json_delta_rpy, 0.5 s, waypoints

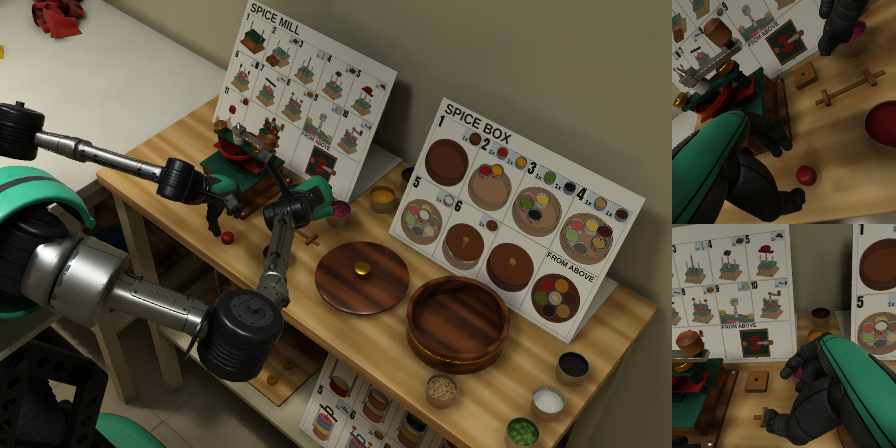R 551 -173 127, 17 66 -73, 97 -25 0, 24, tips 16 20 124, 15 74 125, 6 43 74, -10 40 66, -21 39 59. L 456 -66 59, 0 1 -100, -97 -24 0, 44, tips 15 -17 124, 24 -76 125, 6 -77 125, -10 -40 66, -21 -39 60. Base. Camera -247 -970 1231, 52 45 -72, 66 -75 0

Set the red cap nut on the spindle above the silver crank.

{"right": {"position": {"x": 0.2, "y": 0.5, "z": -0.3}, "rotation": {"roll": 0.0, "pitch": 0.1, "yaw": -0.1}, "thumb": {"thumb_x": 0.1, "thumb_y": 0.0, "thumb_z": 0.0}, "middle": {"middle_x": 0.0, "middle_y": 0.0, "middle_z": -0.1}, "ring": {"ring_x": 0.0, "ring_y": -0.3, "ring_z": -0.2}, "little": {"little_x": 0.3, "little_y": 0.0, "little_z": 0.0}}, "left": {"position": {"x": 0.1, "y": 1.3, "z": -43.7}, "rotation": {"roll": -0.2, "pitch": -0.1, "yaw": 0.0}, "thumb": {"thumb_x": 0.1, "thumb_y": 0.3, "thumb_z": 0.0}, "index": {"index_x": 0.0, "index_y": -0.4, "index_z": 0.1}, "middle": {"middle_x": -0.5, "middle_y": 0.1, "middle_z": 0.1}, "ring": {"ring_x": -0.1, "ring_y": 0.2, "ring_z": -0.1}, "little": {"little_x": 0.4, "little_y": -0.8, "little_z": 0.3}}}
